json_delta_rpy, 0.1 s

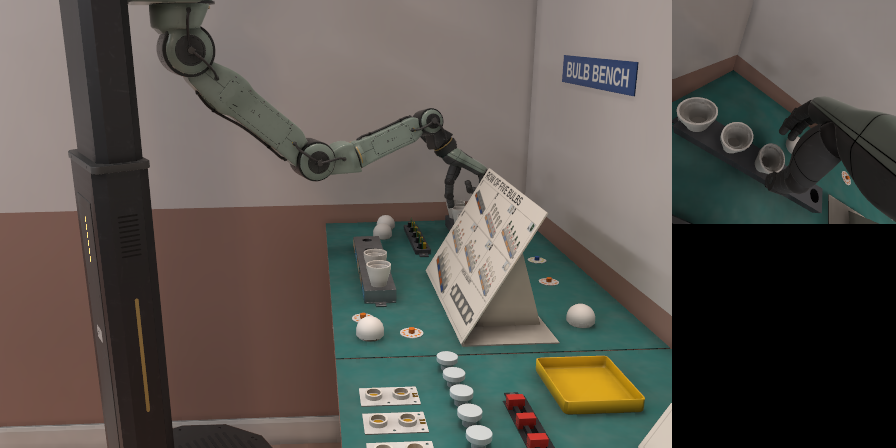R 822 -145 120, 0 0 -100, 87 -49 0, 72, tips 19 11 149, 31 101 150, 8 101 150, -14 49 79. Base. Camera -460 -1529 593, 50 82 -28, 85 -53 -2

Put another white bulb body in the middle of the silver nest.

{"arm": {"position": {"x": 0.1, "y": 0.3, "z": -5.4}}}
